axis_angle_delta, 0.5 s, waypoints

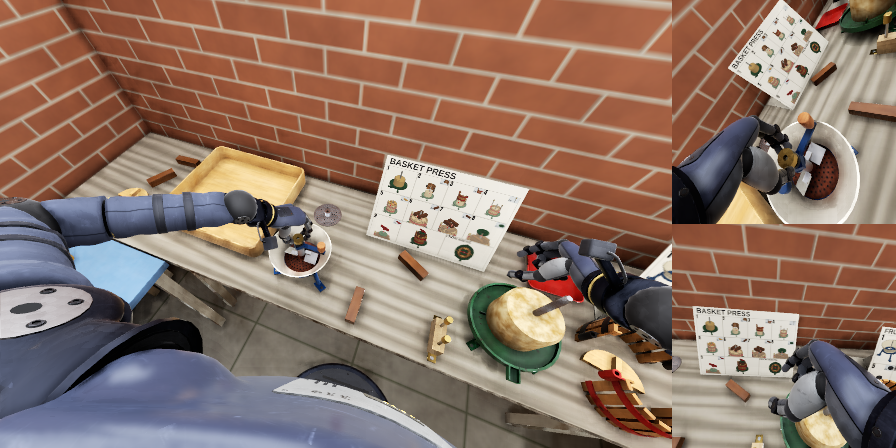R 450 -269 1099, 18 47 -87, 93 -37 0, 27, tips 15 18 125, 15 76 125, 6 44 74, -10 40 66, -21 39 60. L 452 238 955, -1 0 -100, -77 63 1, 22, tips 12 -29 123, 24 -66 125, 6 -66 125, -10 -42 56, -22 -41 51. Base. Head 17 55. Camera 120 22 1569, 55 17 -82, 29 -96 0

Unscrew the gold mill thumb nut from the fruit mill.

right position: -0.1 0.0 0.0; gripper: 2.7; thumb: 0.0 0.0 0.0; index: 0.0 0.0 0.0; middle: 0.0 0.0 0.0; ring: 0.0 0.0 -0.1; little: 0.0 -0.1 -0.1
left position: -0.2 -0.3 0.0; rotation: 0.01 0.00 1.00 52.1; gripper: 0.7; thumb: 0.9 -3.7 -1.8; index: -0.3 2.0 -0.7; middle: 0.0 1.9 -0.9; ring: 0.0 0.0 0.0; little: 0.1 0.1 0.0
base: 0.0 0.0 0.0
